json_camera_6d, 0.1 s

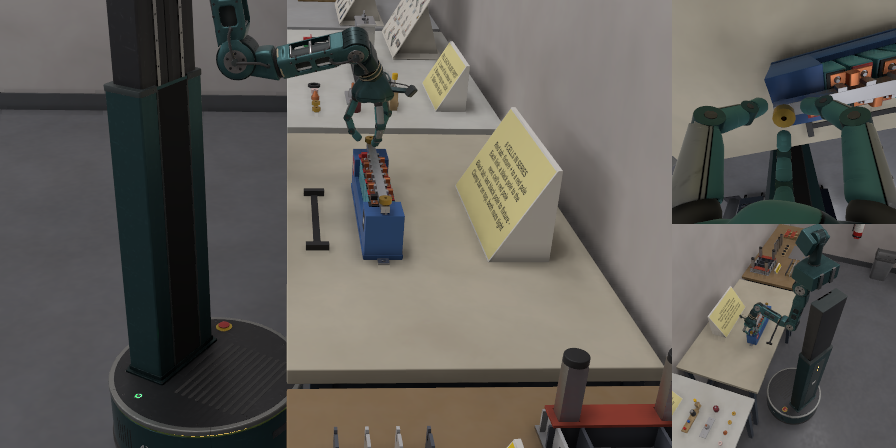R 83 -210 2065, -3 90 43, -66 31 -68, 42, tips 0 -29 152, 26 15 153, -25 15 152. Base. Camera 856, 3 -90 -44
{"arm": {"position": [0.083, -0.210, 2.065], "rotation": [0.748, 0.305, -0.589, -0.663, 0.309, -0.682], "gripper": 0.042, "thumb": [0.000, -0.029, 0.152], "index": [0.026, 0.015, 0.153], "middle": [-0.025, 0.015, 0.152]}, "base": [0.000, 0.000, 0.000]}

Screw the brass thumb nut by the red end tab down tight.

{"arm": {"position": [0.084, -0.211, 2.064], "rotation": [0.953, 0.156, -0.259, -0.301, 0.407, -0.862], "gripper": 0.042, "thumb": [0.000, -0.030, 0.152], "index": [0.026, 0.015, 0.152], "middle": [-0.025, 0.015, 0.152]}, "base": [0.000, 0.000, 0.000]}
